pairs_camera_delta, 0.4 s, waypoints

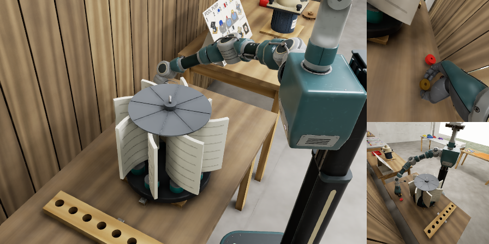R -160 -36 1717, -4 77 64, -85 31 -43, 34, tips 15 21 124, 24 70 125, 6 70 125, -10 41 66, -22 39 60. Base. Camera 1801, 4 -76 -64

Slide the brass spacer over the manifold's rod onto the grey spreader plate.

position x=+0 y=+0 z=+0 rotation rx=-0.3 ry=-0.1 rz=+0.1 grip=-23 thumb thumb_x=+0 thumb_y=+6 thumb_z=+0 index index_x=+0 index_y=-9 index_z=+0 middle middle_x=+0 middle_y=-8 middle_z=+0 ring ring_x=+0 ring_y=+0 ring_z=-1 little little_x=+0 little_y=+0 little_z=+0 | base forward=+0 left=+0 turn_left=+0.0
